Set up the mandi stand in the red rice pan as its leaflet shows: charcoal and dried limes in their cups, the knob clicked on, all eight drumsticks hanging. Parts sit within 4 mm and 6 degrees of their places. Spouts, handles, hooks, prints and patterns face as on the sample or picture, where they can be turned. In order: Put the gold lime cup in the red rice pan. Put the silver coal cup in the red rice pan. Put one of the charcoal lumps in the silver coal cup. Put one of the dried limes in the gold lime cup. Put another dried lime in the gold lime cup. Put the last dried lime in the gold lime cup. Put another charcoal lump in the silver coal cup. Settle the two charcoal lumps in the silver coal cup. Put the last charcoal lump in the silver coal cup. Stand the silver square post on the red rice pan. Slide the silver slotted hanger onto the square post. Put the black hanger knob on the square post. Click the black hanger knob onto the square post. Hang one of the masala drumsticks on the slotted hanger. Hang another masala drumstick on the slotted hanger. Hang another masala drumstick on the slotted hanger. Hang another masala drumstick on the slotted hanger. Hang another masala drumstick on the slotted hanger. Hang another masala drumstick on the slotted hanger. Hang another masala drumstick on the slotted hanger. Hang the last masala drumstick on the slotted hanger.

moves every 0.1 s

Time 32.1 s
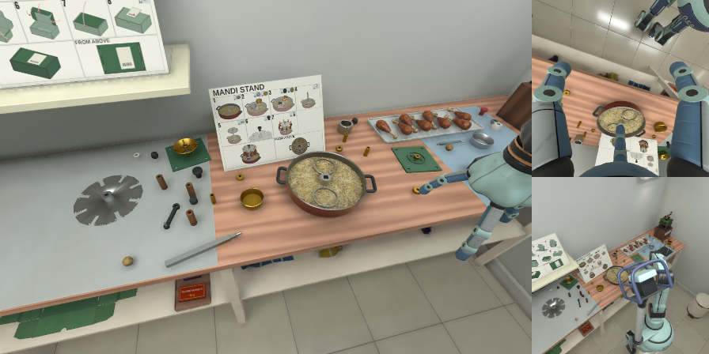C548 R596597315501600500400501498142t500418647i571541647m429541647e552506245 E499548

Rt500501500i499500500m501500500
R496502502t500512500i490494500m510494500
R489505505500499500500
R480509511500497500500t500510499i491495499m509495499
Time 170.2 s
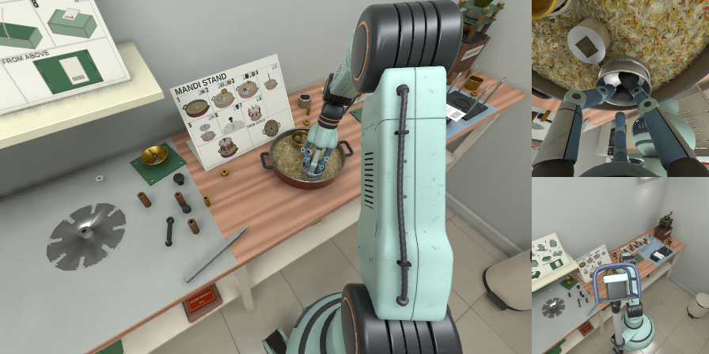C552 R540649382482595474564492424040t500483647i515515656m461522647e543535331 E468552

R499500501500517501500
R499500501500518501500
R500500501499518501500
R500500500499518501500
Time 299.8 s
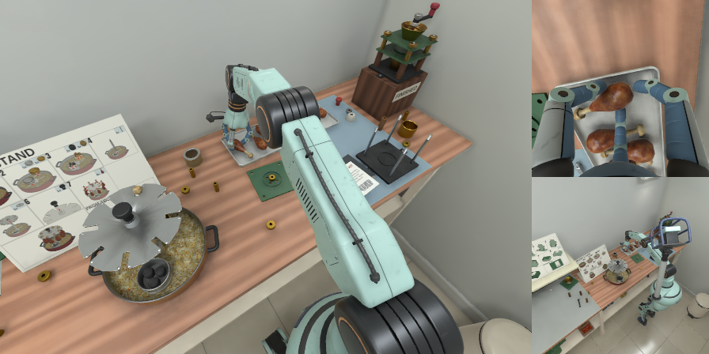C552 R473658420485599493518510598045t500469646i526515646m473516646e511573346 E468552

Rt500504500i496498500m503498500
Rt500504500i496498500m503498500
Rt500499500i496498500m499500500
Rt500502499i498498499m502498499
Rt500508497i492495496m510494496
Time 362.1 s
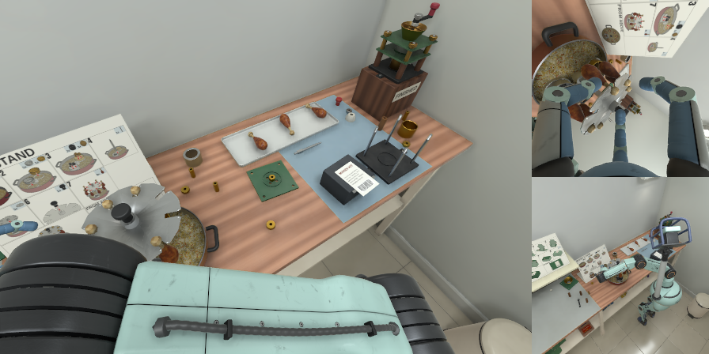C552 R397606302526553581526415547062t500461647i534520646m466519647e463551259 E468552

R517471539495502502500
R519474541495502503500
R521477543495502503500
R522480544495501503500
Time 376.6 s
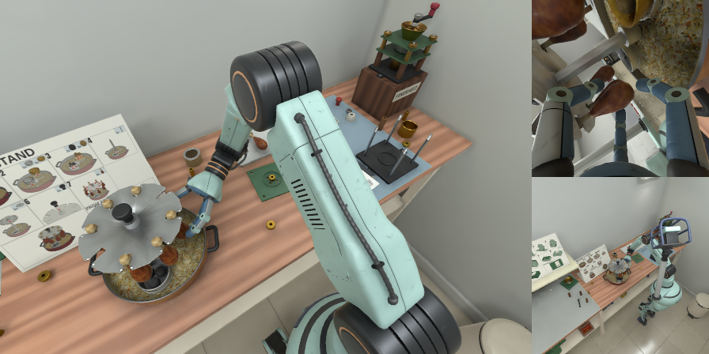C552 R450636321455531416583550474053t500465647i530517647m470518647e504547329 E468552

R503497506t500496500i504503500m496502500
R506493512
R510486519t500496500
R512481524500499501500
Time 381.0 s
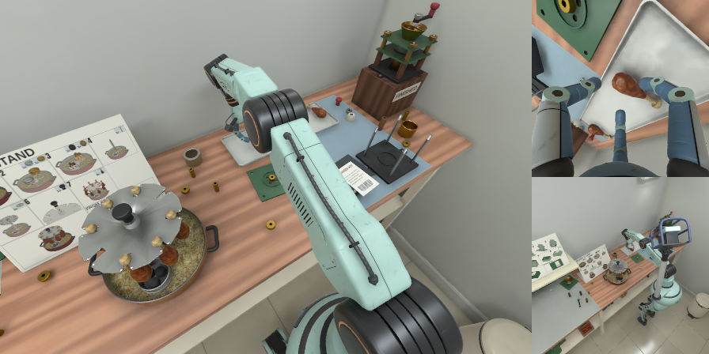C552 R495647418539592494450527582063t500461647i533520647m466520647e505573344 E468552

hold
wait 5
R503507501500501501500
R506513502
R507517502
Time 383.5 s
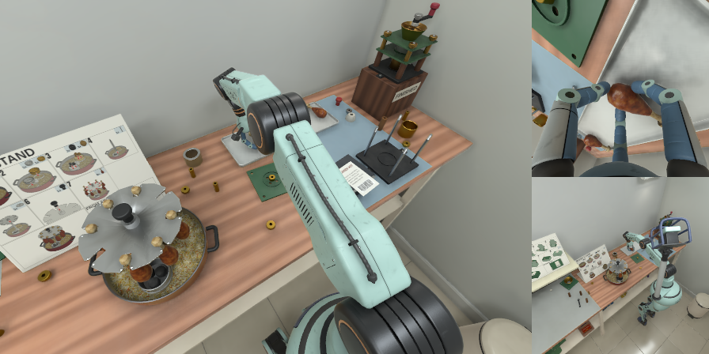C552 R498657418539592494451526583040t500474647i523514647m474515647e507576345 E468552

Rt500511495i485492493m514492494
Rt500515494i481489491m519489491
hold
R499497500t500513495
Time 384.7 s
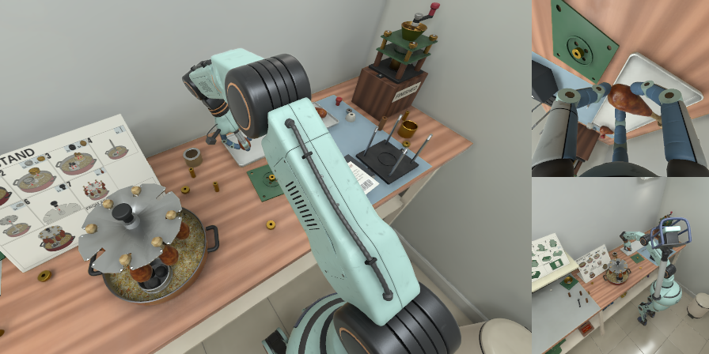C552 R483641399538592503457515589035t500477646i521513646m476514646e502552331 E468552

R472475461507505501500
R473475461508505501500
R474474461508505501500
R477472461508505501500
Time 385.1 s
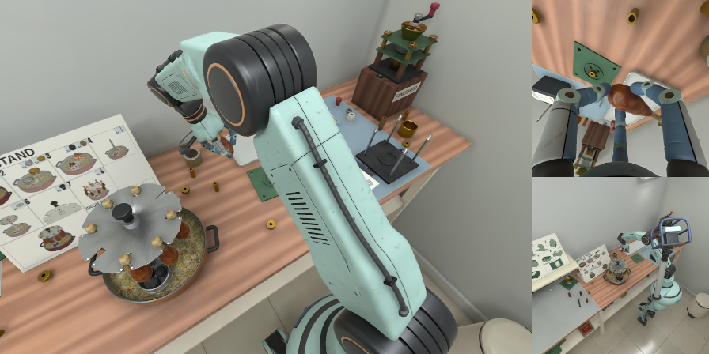C552 R471630383537592512464502593035t500477646i521513646m476514646e499537317 E468552

R479470460509505501500
R483470461509505501500
R484468461510505502500
R485468461509505502500
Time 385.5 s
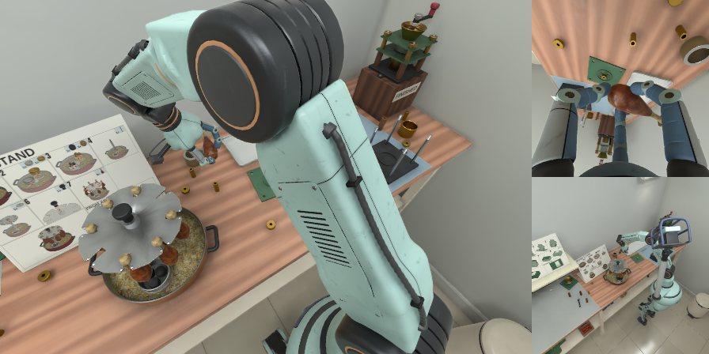C552 R462616365536590524471487595035t500477646i521513646m476514646e501526303 E468552

R485468459509505502500
R483471459508504502500
R481473459507504502500
R479476459507504502500
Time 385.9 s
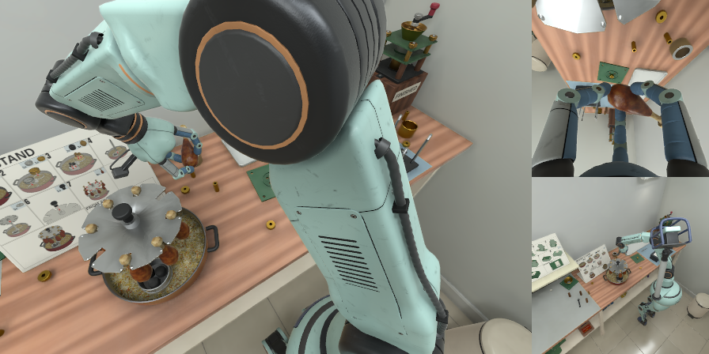C552 R456604350535588532477475594035t500477646i521513646m476514646e504518290 E468552

R476478458506503502500
R475481458505503502500
R473481457505503502500
R472484458506503501500
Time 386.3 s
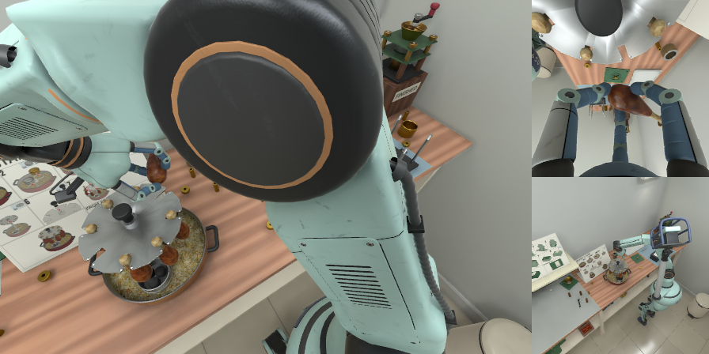C552 R443594329534585539483465592035t500477646i521513646m476514646e503517282 E468552

R471487458506503501500
R470489457506502502500
R471491458507502502500
R470494456508503501500
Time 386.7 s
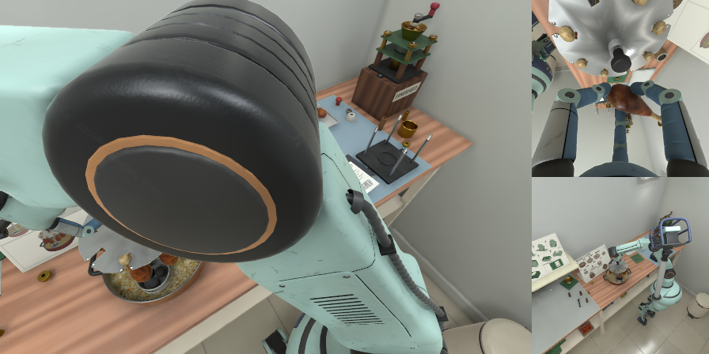C552 R429589310533582547487454588035t500477646i521513646m476514646e494520275 E468552

R468498456509504501500
R468505457511504502500
R470511458514504503500
R474519463516504503500
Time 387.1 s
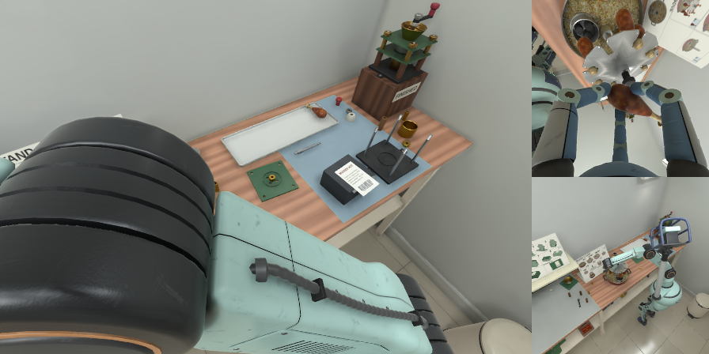C552 R416592291534573559495438579035t500477646i521513646m476514646e481529265 E468552

R478526468517504502500
R483532475518504502500
R488536482518503503500
R492539487518503503500
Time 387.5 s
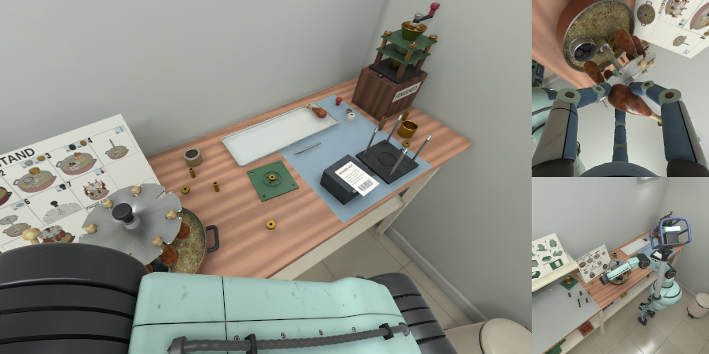C552 R409606282536555575501419559035t500477646i521513646m476514646e468544254 E468552

R495540491517504503500
R497540495517504503500
R499537498515502503500
R501534500513502502500
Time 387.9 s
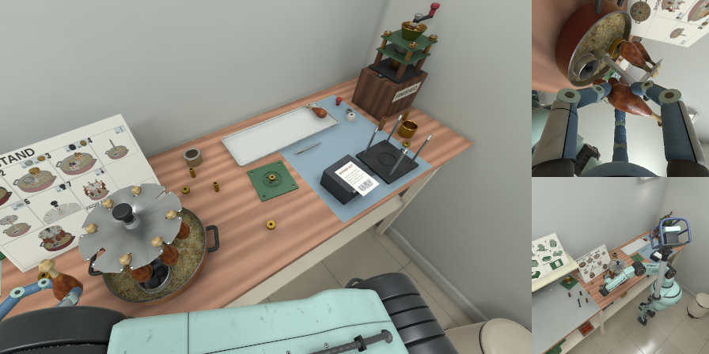C552 R408623280539537584507408538035t500477646i521513646m476514646e460560248 E468552

R502529502511502502500
R503525504509502502500
R504521506508501501500
R504514506505500501500
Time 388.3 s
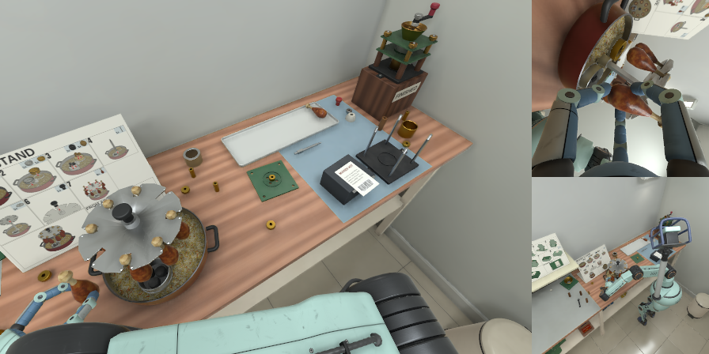C552 R409633282540526588510404524035t500477646i521513646m476514646e456571246 E468552

R503508505502500501500i483492492m518490492
R502503502
hold
R500500500
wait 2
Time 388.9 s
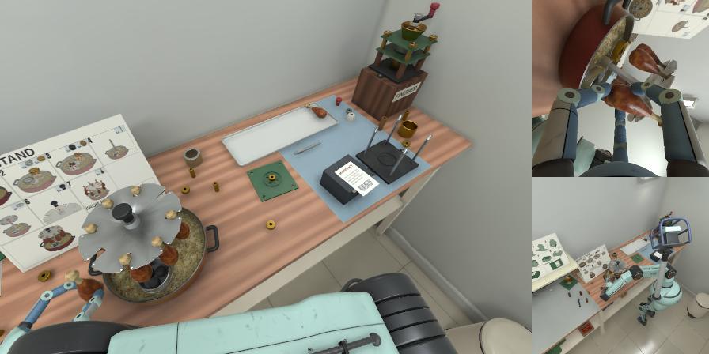C552 R410634283540526588511403524035t500477646i521513646m475514646e456572247 E468552

hold
R501499505501500499500
R503499510
R504500512
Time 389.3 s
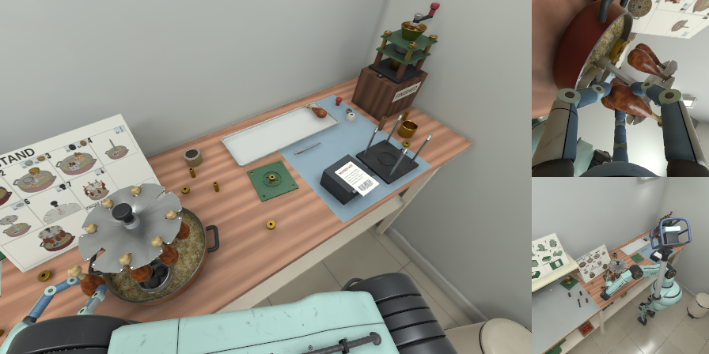C552 R411634286540525588510403523035t500477646i521513646m475514646e456571248 E468552

R505500512500500499500
R506500513
R507500512
R507500511
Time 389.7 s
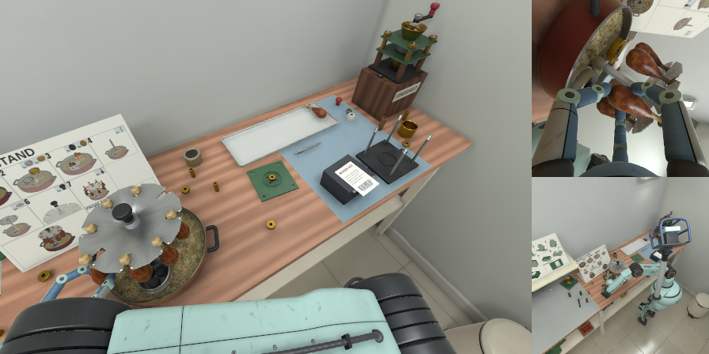C552 R413634291540524588509403523035t500477646i521513646m475514646e456568251 E468552

R506501510
R505503508
R504503505
R502504503
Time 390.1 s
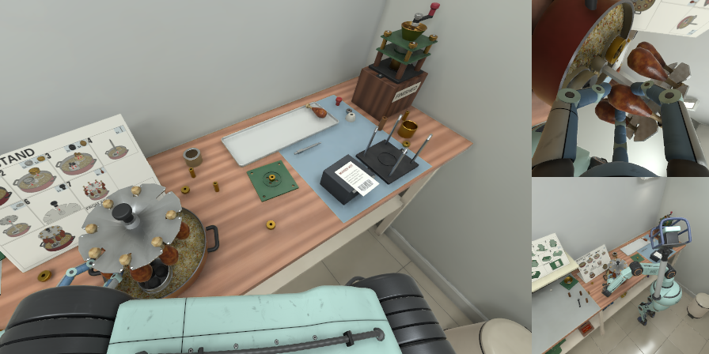C552 R415635294540524588509403523035t500477646i521513646m475514646e457566253 E468552

R500504501
R500503500
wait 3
Rt500506498i491495497m510495497
Rt500499500i499500500m501500500
Rt500498500i502501500m498501500
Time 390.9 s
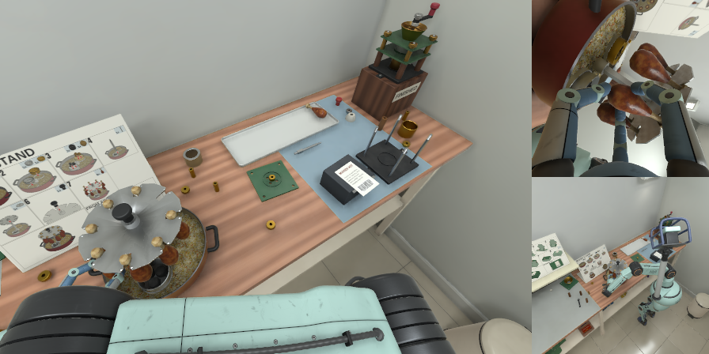C552 R416636294540524588509403523037t500476646i522513647m475514646e456567253 E468552

Rt500496500i503502500m497502500
Rt500491500i507504500m494504500
Ri508504500m493504500
Ri505503500m497502500
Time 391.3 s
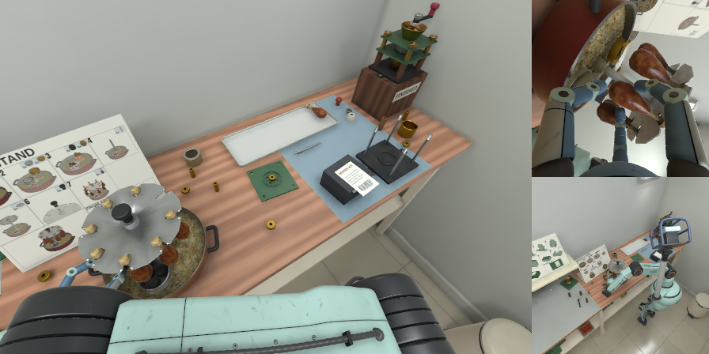C552 R415636294540524588509403523051t500468646i528517647m469518647e456567253 E468552

Ri502501500m501500500
hold
Rm502499500
hold
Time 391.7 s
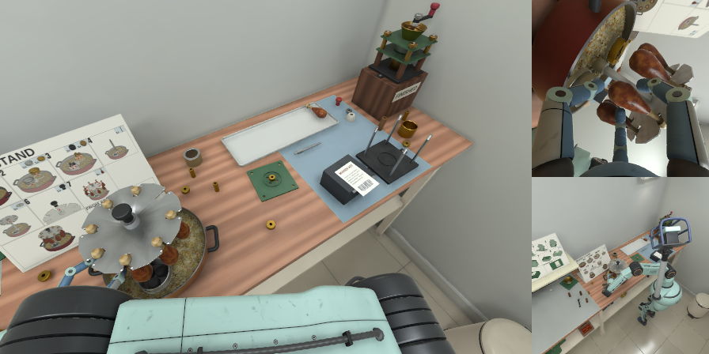C552 R415636294540524588509403523054t500466646i530518647m470518646e456567253 E468552

hold
hold
hold
hold
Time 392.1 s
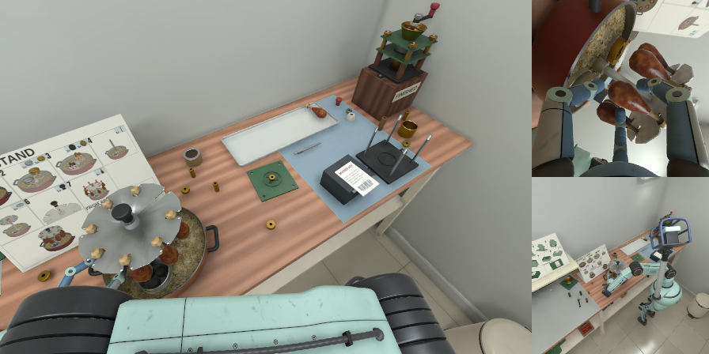C552 R415636294540524588509403523053t500466646i530518647m470517646e456567253 E468552

hold
R497498494t500495500i504502500m496502500
R494494487
R491487480
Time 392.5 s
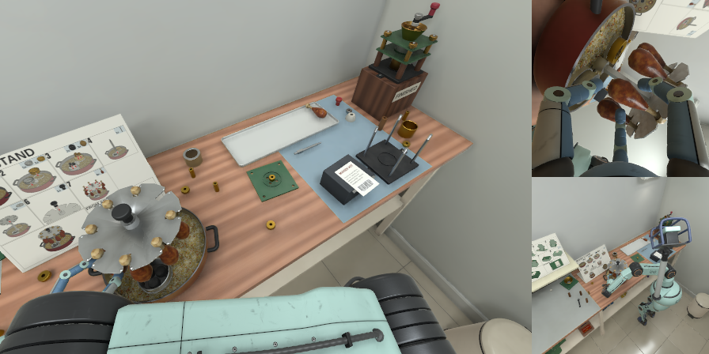C552 R414635292540525588509403523059t500462646i532519647m468519647e456567252 E468552

R490482475500501501500
R498482475497503502500
R508484479494506503500
R517485480491508505500
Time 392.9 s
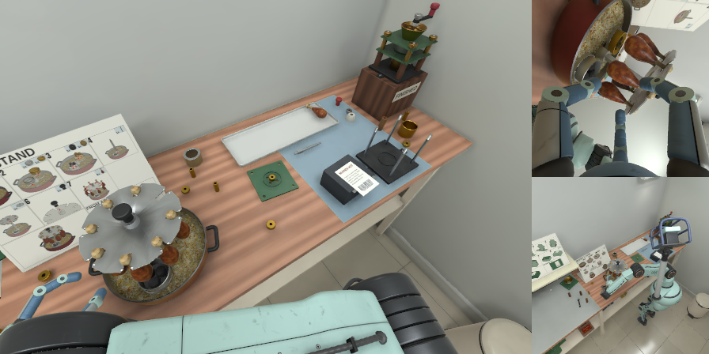C552 R414627281543530585513405527062t500461646i534520647m466519647e458564248 E468552

R522486481488511506500
R526486483488513506500
R528488486488513506500
R529488489488514506500
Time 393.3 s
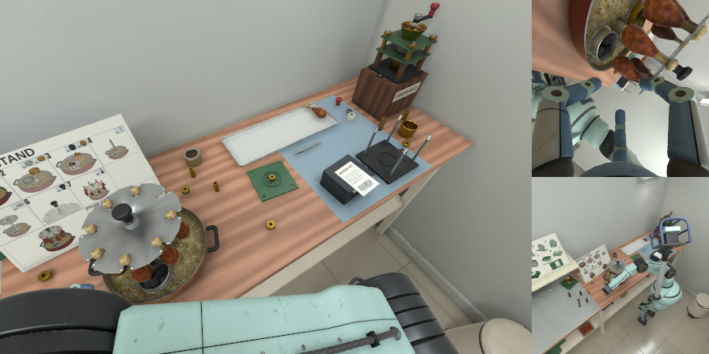C552 R425622273553548570527412540062t500461646i534520647m466519647e465550250 E468552

R531488492489515506500
R534489497489515506500
R536489502490515505500
R539489509491516505500
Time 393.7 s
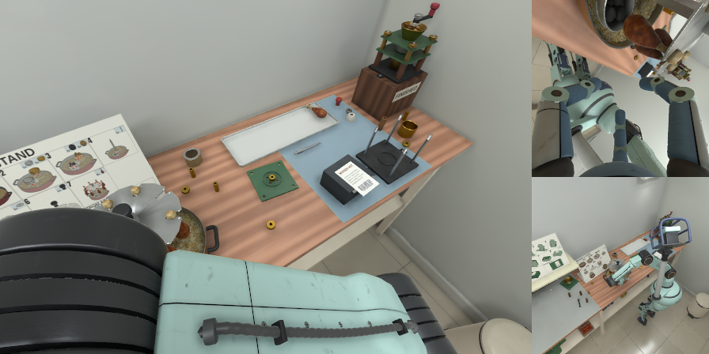C552 R440618270560563549544422545062t500461646i534520647m466519647e475535257 E468552

R542490517492516504500
R543491526493514503500
R541492533495511503500
R536494538497508502500
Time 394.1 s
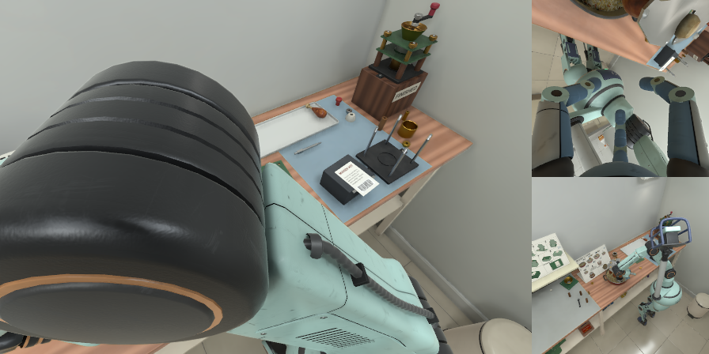C552 R458614280564571530557430543062t500461646i534520647m466519647e490522268 E468552

R533496541498506502500
R531497543499505501500
R530498545500503501500
R528499546501502501500
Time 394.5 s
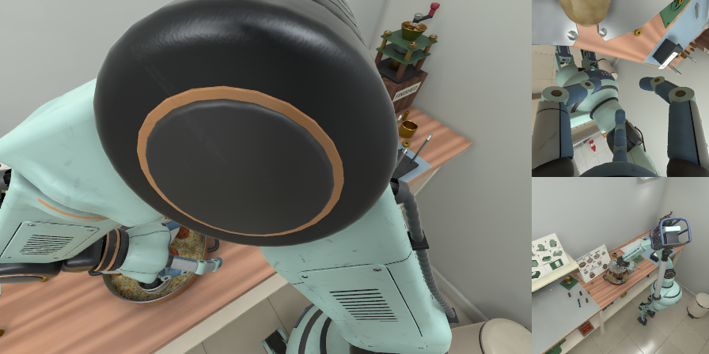C552 R472613299565573523562432540062t500461646i534520647m466519647e501516277 E468552

R526499545
R524500546501500501500
R524501547502500501500
R524502548502500501500
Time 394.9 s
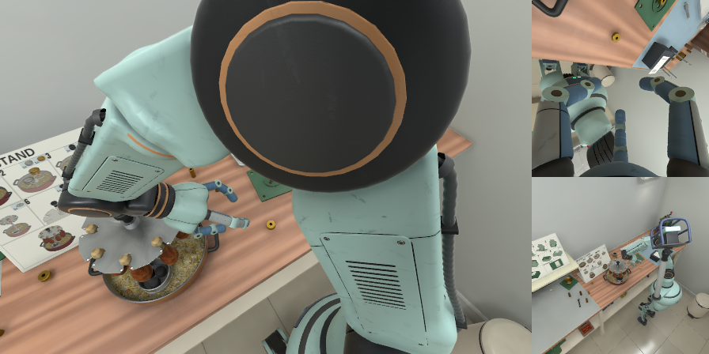C552 R484613319564573523564433537062t500461646i534520647m466519647e509514283 E468552

R522502548502499501500
R521503548503499501500
R521504547503499501500
R521505548503499502500
